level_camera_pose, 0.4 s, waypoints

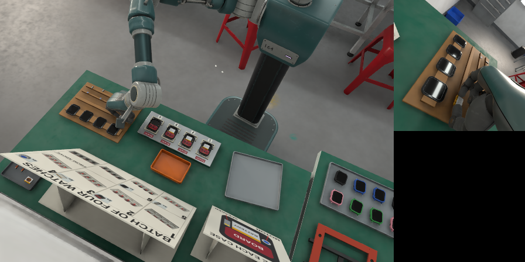R -186 823 490, 0 100 0, -88 0 47, 7, tips 18 31 106, 18 62 108, 6 44 68, -10 40 60, -21 40 54. Base. Camera 827, 8 87 48, 100 -9 0
R453706373500600500412500547007t500500500i500500500m500500500r500500500l500500500 B500500500

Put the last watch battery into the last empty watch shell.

R458701371500600500412501547000t500505497i501492496m500500496r500501497l500501497
